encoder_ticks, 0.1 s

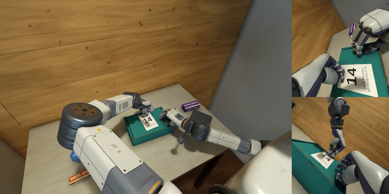R joints 13 23 -46 113 -27 -45 53, 543 -30 93, 59 18 -79, 76 22 62, 12, tips 15 35 124, 21 62 125, 4 62 125, -12 63 122, -27 64 109. L joints 92 24 -121 77 110 -25 -16, 625 45 90, 0 0 -100, -53 85 0, 0, tips 14 -43 124, 21 -51 125, 4 -49 125, -12 -51 122, -27 -53 109. Torso joints 752. Base. Camera 100 296 743, 68 -32 -66, -43 -90 0
2191,2310,1520,3332,1745,1534,2653,12,15,35,124,21,62,125,4,62,125,-12,63,122,-27,64,109,3097,2320,673,2927,3302,1765,1869,0,14,-43,124,21,-51,125,4,-49,125,-12,-51,122,-27,-53,109,752,0,0,2048

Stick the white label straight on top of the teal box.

2190,2308,1520,3327,1742,1537,2655,18,15,29,125,21,62,125,4,62,125,-12,63,122,-27,65,109,3113,2324,645,2960,3282,1785,1905,0,16,-52,120,20,-44,123,4,-48,124,-12,-51,122,-27,-53,109,753,0,0,2048
